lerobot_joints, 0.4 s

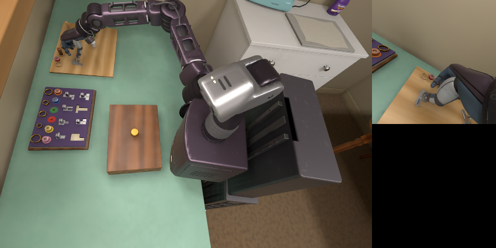R joints 111 69 -121 87 96 -37 16, 562 -358 854, 6 15 -99, 100 6 7, 9, tips 13 24 105, 13 54 106, 5 37 62, -9 34 55, -18 33 50. Torso joints 524. Base. Camera 195 201 1490, -16 -47 -87, -97 -9 23
{"j1.pos": 110.9, "j2.pos": 69.0, "j3.pos": -121.4, "j4.pos": 87.2, "j5.pos": 95.9, "j6.pos": -36.8, "j7.pos": 15.8, "grip.pos": 11, "thumb_x.pos": 13.0, "thumb_y.pos": 23.9, "thumb_z.pos": 104.9, "index_x.pos": 12.7, "index_y.pos": 54.0, "index_z.pos": 105.6, "middle_x.pos": 5.0, "middle_y.pos": 36.8, "middle_z.pos": 62.0, "ring_x.pos": -8.6, "ring_y.pos": 34.3, "ring_z.pos": 55.1, "little_x.pos": -18.4, "little_y.pos": 33.2, "little_z.pos": 49.9, "t1.pos": 524.0, "forward.pos": 0.0, "left.pos": 0.0, "turn_left.pos": 0.0}

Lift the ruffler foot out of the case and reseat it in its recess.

{"j1.pos": 111.1, "j2.pos": 65.3, "j3.pos": -123.0, "j4.pos": 86.3, "j5.pos": 90.3, "j6.pos": -40.2, "j7.pos": 17.3, "grip.pos": 11, "thumb_x.pos": 12.4, "thumb_y.pos": 23.9, "thumb_z.pos": 105.0, "index_x.pos": 12.7, "index_y.pos": 54.9, "index_z.pos": 105.6, "middle_x.pos": 4.8, "middle_y.pos": 36.8, "middle_z.pos": 61.5, "ring_x.pos": -8.7, "ring_y.pos": 34.4, "ring_z.pos": 54.7, "little_x.pos": -18.0, "little_y.pos": 33.3, "little_z.pos": 49.4, "t1.pos": 524.0, "forward.pos": -0.1, "left.pos": -0.1, "turn_left.pos": 0.0}
